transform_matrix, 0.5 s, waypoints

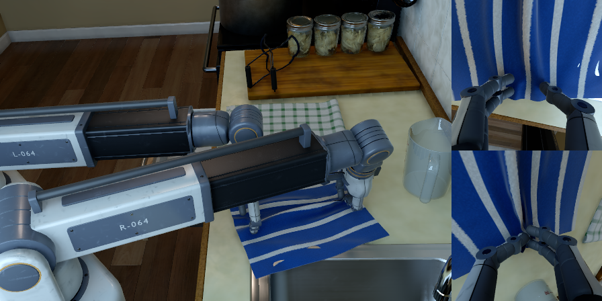R 669 -358 935, 26 29 -92, 49 78 39, 0, tips 0 -5 143, 12 7 145, -12 6 145. L 468 -249 938, 0 0 -100, -53 -85 -1, 40, tips 0 29 145, 12 -28 147, -12 -28 146. Camera -27 -782 1693, 50 61 -61, 73 -67 -7
right matrix: -0.831 0.491 0.263 0.669 0.553 0.781 0.290 -0.358 -0.063 0.387 -0.920 0.935; gripper: 0.000; thumb: 0.000 -0.005 0.143; index: 0.012 0.007 0.145; middle: -0.012 0.006 0.145
left matrix: 0.847 -0.531 0.004 0.468 -0.531 -0.847 0.004 -0.249 0.001 -0.006 -1.000 0.938; gripper: 0.040; thumb: 0.000 0.029 0.145; index: 0.012 -0.028 0.147; middle: -0.012 -0.028 0.146

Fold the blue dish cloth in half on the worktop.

right matrix: -0.831 0.491 0.262 0.669 0.553 0.781 0.291 -0.357 -0.062 0.386 -0.920 0.935; thumb: 0.000 0.005 0.138; index: 0.012 -0.002 0.141; middle: -0.012 -0.002 0.141
left matrix: 0.847 -0.531 0.005 0.469 -0.531 -0.847 0.004 -0.249 0.002 -0.006 -1.000 0.934
